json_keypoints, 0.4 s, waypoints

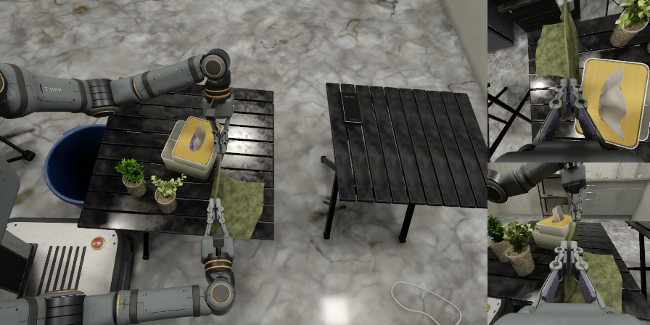R 540 113 616, -8 99 -9, 100 8 -3, 3. L 552 289 629, 10 -52 -85, -98 10 -17, 2. Camera 540 -233 1470, 8 49 -87, 100 -1 8
{"right": {"points": [549.5, -6.0, 627.1, 528.9, 112.3, 616.5, 551.4, 114.0, 615.8]}, "left": {"points": [540.7, 351.3, 730.9, 541.3, 289.7, 627.3, 563.0, 287.4, 631.2]}}

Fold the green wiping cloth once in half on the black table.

{"right": {"points": [570.9, -8.8, 674.2, 560.9, 109.3, 653.1, 580.8, 109.2, 652.5]}, "left": {"points": [570.7, 349.0, 774.1, 574.2, 287.8, 670.4, 593.8, 285.9, 674.1]}}
